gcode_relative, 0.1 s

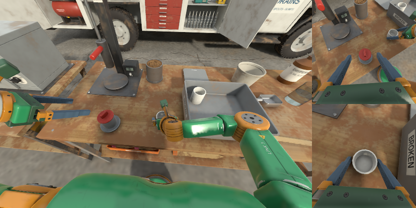R 402 -2 22, 62 14 -77, 24 -97 1, 80. L 309 286 215, 59 -28 -76, -44 -90 -1, 80. Camera 127 8 491, 61 5 -79, 8 -100 0

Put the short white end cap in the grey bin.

T1 G91 G1 X0.0 Y-0.1 Z0.4 A0.0 B0.0 C0.0 S40.0
